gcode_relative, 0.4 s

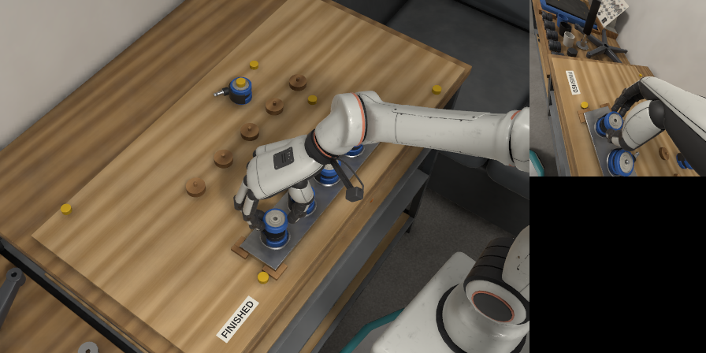R 461 152 101, 0 0 -100, 67 74 0, 42, tips 22 34 176, 34 98 178, 9 97 178, -14 61 80, -31 59 72. Base. Camera 5 650 1190, 40 -41 -82, -72 -69 -1

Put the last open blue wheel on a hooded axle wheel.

G91 G1 X0.5 Y0.1 Z-6.4 A0.0 B0.0 C0.0 S27.2
